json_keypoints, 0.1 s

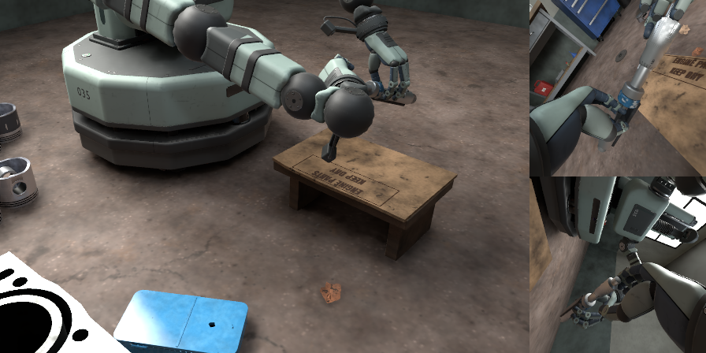R 555 -57 289, -2 92 -39, -90 16 41, 45, tips 13 12 104, 18 74 105, 3 66 105, -10 66 102. L 554 75 236, 6 -7 -100, -98 17 -7, 16, tips 8 -28 103, 18 -51 105, 5 -62 105, -11 -48 101. Camera 970 -806 624, -54 66 -53, 77 64 0
{"right": {"points": [556.4, -167.4, 335.7, 583.7, -62.0, 275.7, 525.4, -51.7, 302.6], "thumb": [12.7, 12.4, 104.3], "index": [18.0, 73.8, 104.8], "middle": [3.4, 66.3, 105.1], "ring": [-10.4, 66.1, 102.3]}, "left": {"points": [546.5, 82.4, 355.7, 536.2, 77.6, 234.9, 571.4, 71.6, 237.4], "thumb": [8.1, -28.0, 102.8], "index": [17.9, -50.6, 104.9], "middle": [4.7, -62.2, 105.4], "ring": [-10.8, -48.0, 101.1]}}

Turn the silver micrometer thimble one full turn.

{"right": {"points": [556.6, -162.1, 334.0, 577.1, -55.8, 277.2, 535.1, -47.8, 296.4], "thumb": [12.6, 16.3, 104.3], "index": [17.9, 70.9, 104.9], "middle": [3.4, 61.5, 105.1], "ring": [-10.4, 61.1, 102.3]}, "left": {"points": [545.0, 77.0, 360.6, 542.3, 69.6, 240.4, 562.8, 65.9, 241.9], "thumb": [19.1, -60.1, 85.8], "index": [16.5, -29.0, 94.0], "middle": [4.1, -42.1, 96.7], "ring": [-9.9, -49.0, 101.6]}}
